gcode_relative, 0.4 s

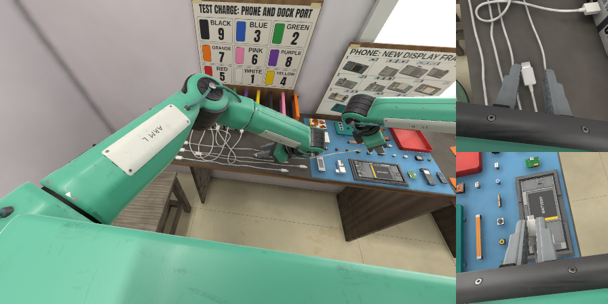R 577 -454 128, -1 -70 -71, -100 1 0, 11. L 579 -67 36, 25 66 -71, 93 -36 0, 28. Base. Camera 129 7 628, 58 8 -81, 14 -99 0

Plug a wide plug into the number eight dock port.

T1 G91 G1 X0.0 Y0.0 Z0.0 A0.0 B0.0 C0.0 S0.0
T2 G91 G1 X1.2 Y3.9 Z-16.7
